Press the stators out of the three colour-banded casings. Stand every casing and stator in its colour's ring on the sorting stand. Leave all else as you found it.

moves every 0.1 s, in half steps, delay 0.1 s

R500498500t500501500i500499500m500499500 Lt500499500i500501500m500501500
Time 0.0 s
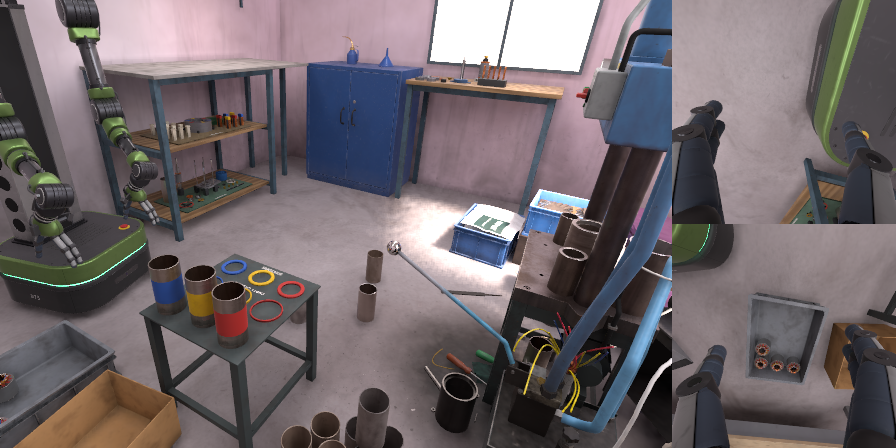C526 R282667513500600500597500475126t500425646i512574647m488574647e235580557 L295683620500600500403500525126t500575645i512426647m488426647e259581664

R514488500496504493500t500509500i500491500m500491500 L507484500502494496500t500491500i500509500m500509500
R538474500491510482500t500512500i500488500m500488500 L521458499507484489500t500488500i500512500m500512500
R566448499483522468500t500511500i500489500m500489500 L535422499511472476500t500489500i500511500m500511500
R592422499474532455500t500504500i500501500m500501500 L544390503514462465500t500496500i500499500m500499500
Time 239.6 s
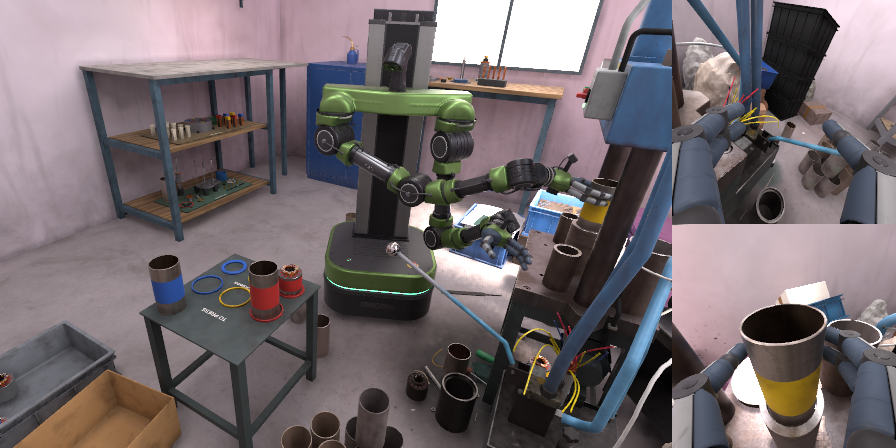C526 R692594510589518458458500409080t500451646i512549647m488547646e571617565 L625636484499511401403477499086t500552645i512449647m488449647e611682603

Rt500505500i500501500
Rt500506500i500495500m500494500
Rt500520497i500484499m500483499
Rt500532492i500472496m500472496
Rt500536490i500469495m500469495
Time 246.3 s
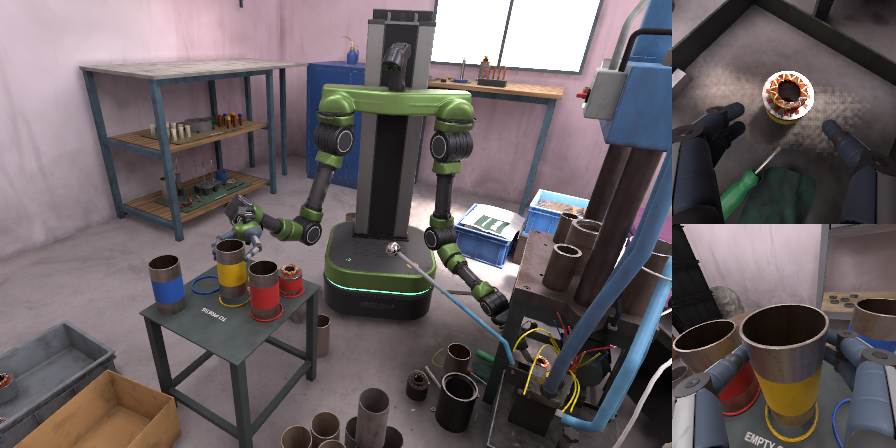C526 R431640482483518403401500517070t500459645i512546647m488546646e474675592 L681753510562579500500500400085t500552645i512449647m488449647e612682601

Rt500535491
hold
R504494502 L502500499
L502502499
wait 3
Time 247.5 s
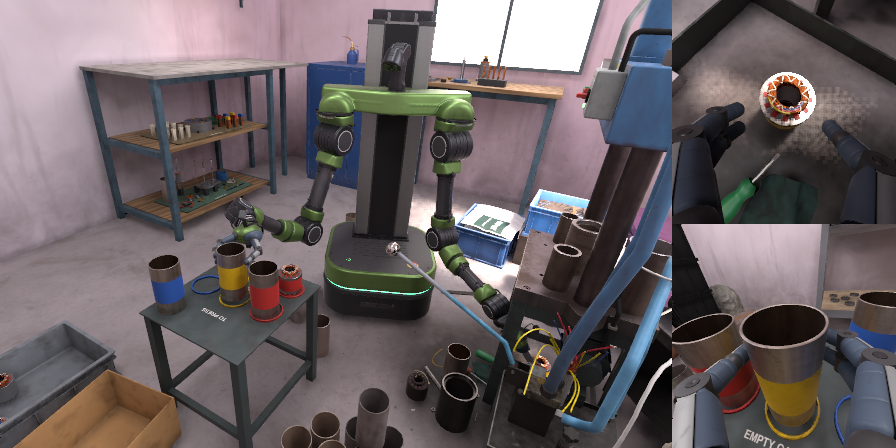C526 R431644482483518403401500517070t500459645i512546647m488546646e475676593 L684756509562579501500500400085t500552645i512449647m488449647e613682599

R501514502t500527495i500475497m500475497 L538538500
Rt500509499i500491500m500491500 L533532500
R501502502t500499500i500501500m500501500 L525524499
Rt500498500i500502500m500502500
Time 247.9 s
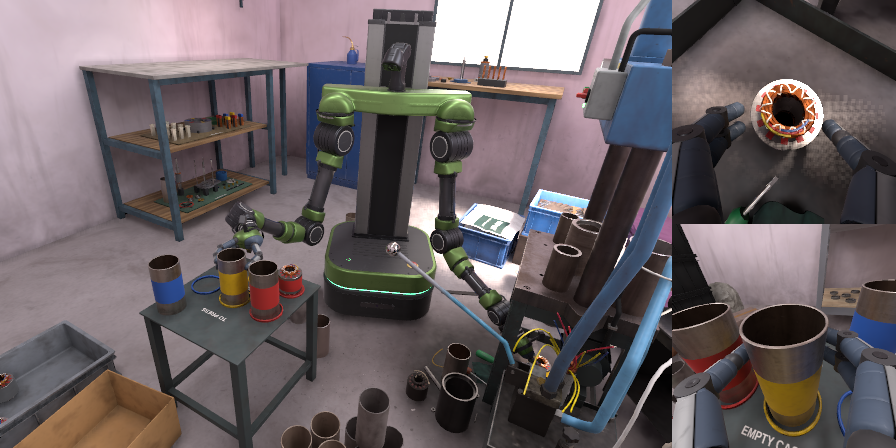C526 R431647482483519403401500517071t500458645i512546647m488546646e476677594 L690762509562579501500500400085t500552645i512449647m488449647e617681594

R501498502t500498500i500503500m500503500
Rt500497500i500504500m500504500
Rt500491500i500506500m500506500 L500500500t500495500i500503500m500504500
Ri500504500m500503500 Lt500494500i500504500
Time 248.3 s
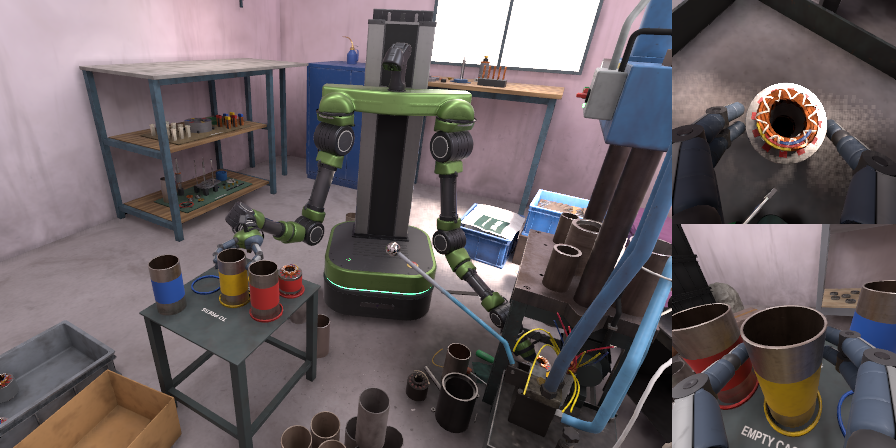C526 R431647482483518403401500517077t500455645i512549647m488549646e476677594 L692764509562579500500500400085t500552645i512449647m488449647e618681592

Rt500495500i500500499m500500501 Lm500504500
Ri500498500m500498500 Lt500494500i500504500m500505500
Lt500495500i500504500m500505500
Lt500495500i500504500m500505500
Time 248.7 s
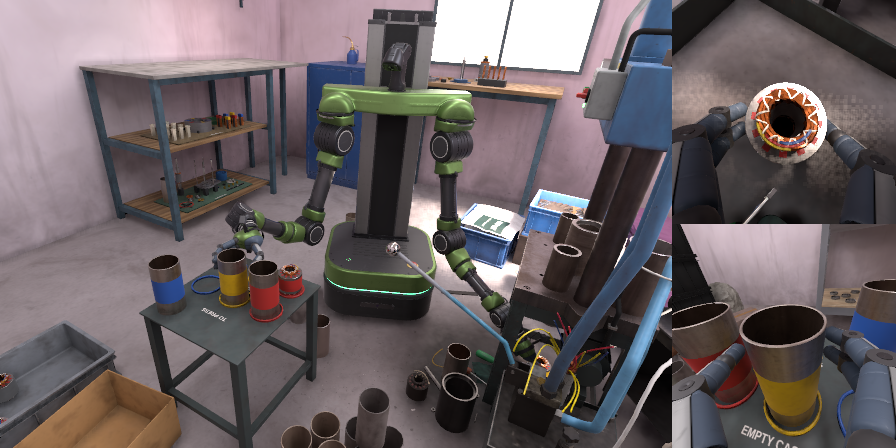C526 R431647482483519403401500517087t500447645i512551646m488552647e476677594 L692765509562579500500500400075t500546645i512453647m488453647e618681592

Lt500499500i500505500m500505500
Li500505500m500505500
Rt500501501 Li500505500m500505500
Li500505500m500500499
Li500505500
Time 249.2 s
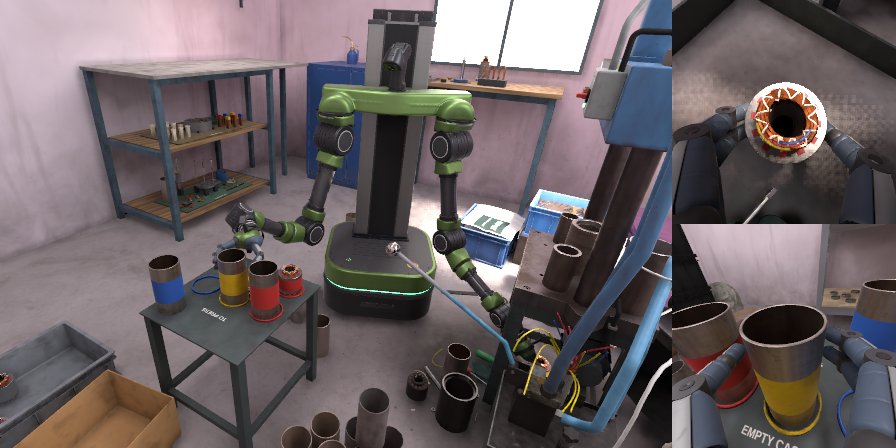C526 R431647482483519403401500517085t500448646i512551647m488550647e476677594 L692764509562579501500500400066t500544645i512460647m488459647e618681592

Li500505500m500499500
Lt500493500i500504499m500505500
Lt500479497i500515498m500516499
Lt500466491i500525494m500526495
Lt500463489i500529493m500528494
Lt500462488i500530492m500530493
hold
Lt500463489
Li500531492
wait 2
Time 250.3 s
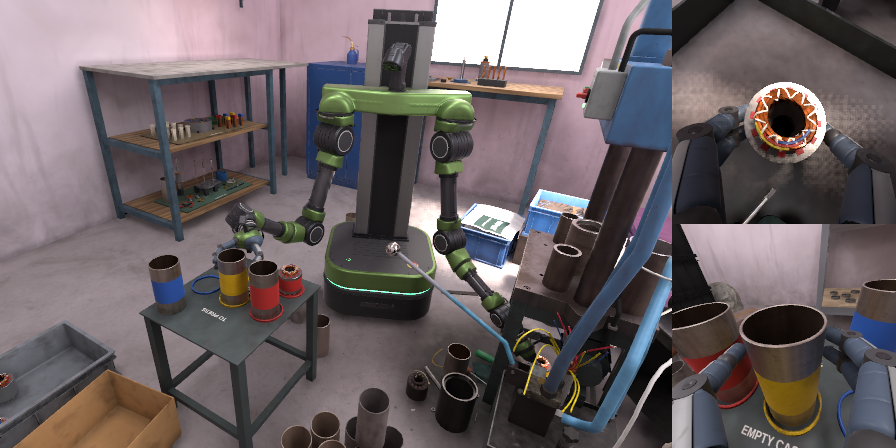C526 R431647482483519403401500517085t500448646i512551647m488550647e476677594 L692765509562579501500500400061t500540645i512463647m488461646e618681592

hold
hold
R498500501
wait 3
R503494517t500495500i500504500m500505500 L498490504
R507490533t500494500i500505500m500506500 L493478504
R510482557i500505500 L487460506
R507474576t500504500i500497500m500496500 L479440504499502498500
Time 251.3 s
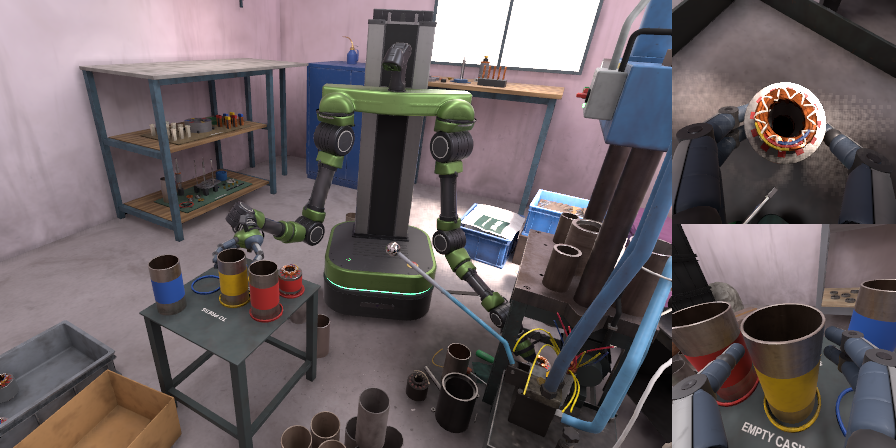C526 R431647484483519403401500517091t500445646i512553647m488554647e476677595 L692764509561579501501501400061t500540645i512462647m488461646e618681592

R488470595497496499500t500504500m500495500 L450410496503508498500
R460474603496492500500 L414386497508514497500
R419484581490486506500t500502500m500497500 L385374497512520497500
R383496550485482510500t500513500i500490500m500490500 L368374500512524497500
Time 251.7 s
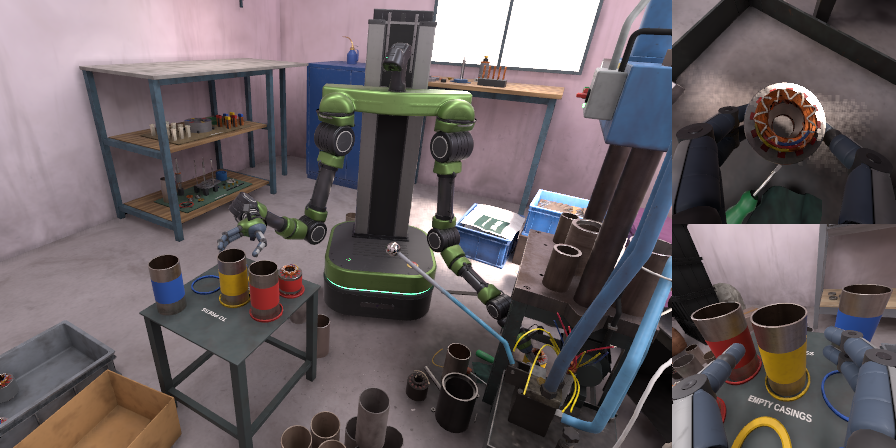C526 R431643497485518403401500516087t500447646i512551647m488551647e478679601 L685754510562579500497502400061t500540645i512462647m488461646e613682600

R363502503481482514500t500503500i500497500m500497500 L359382508513526499500
R359506468478486514500t500512499i500490500m500491500 L355390513513528499500
R369506433483496511500t500495500i500504500m500505500 L352394520512528500500
R382506413489506502500 L352398524513530501500
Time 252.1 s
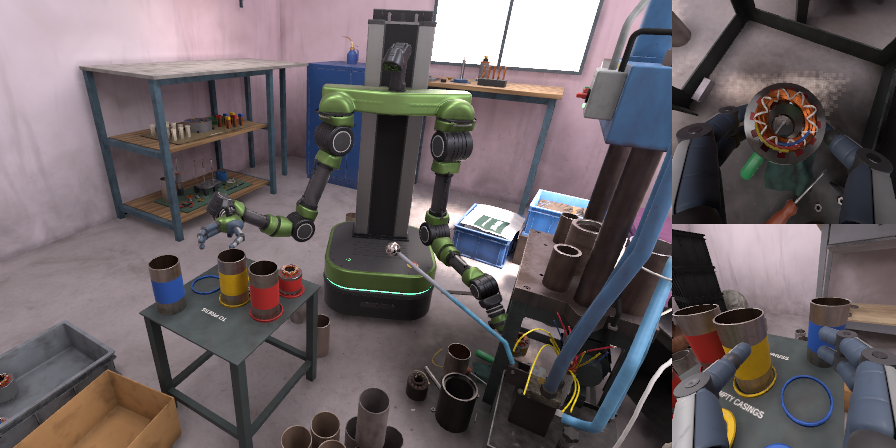C526 R414643502492510401400496507074t500454646i512546647m488545647e465674598 L667738510562578498486509401061t500540645i512462647m488461646e607683612

R402504415496518493500t500492500 L352402527511530503500
R423502430500522486500 L351404529511532503500
R452500457503520486500 L350406532510534501500
L350406532510538501500
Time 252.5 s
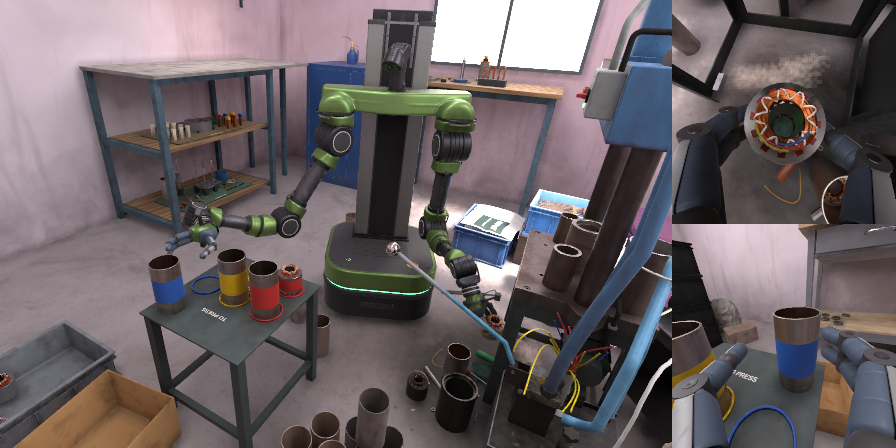C526 R394644489488503401401496512083t500449646i512549647m488550647e453666590 L640721515561579492468516407061t500540645i512462647m488461646e608682621

L348410532508540502500
R499498498 L345414528507542503500
L343418525505542504500
L341422521504544502500
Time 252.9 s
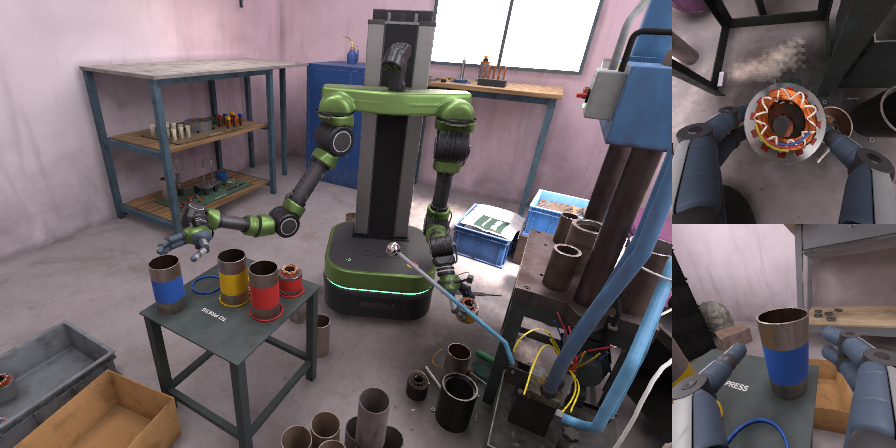C526 R391644486483505402401500517084t500449646i512549647m488550647e452665589 L616707520558580483448520417061t500540645i512463647m488461646e613681625

L338426516502546503500
L336430513500546504500
L334434507499546506500
L333438505499544506500
